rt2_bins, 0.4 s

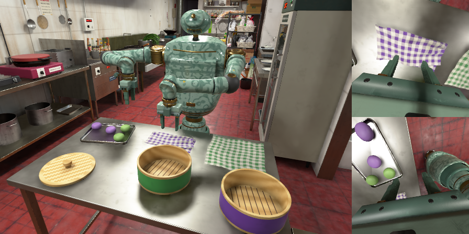R 386 -303 145, 0 0 -100, -100 1 0, 60. L 523 -29 84, -1 0 -100, 4 100 0, 60. Base. Camera 1389 233 554, -88 -24 -42, -26 96 1

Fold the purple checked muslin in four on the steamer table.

0 128 128 128 128 128 128 115 135 128 86 128 128 128 116 128 128 128
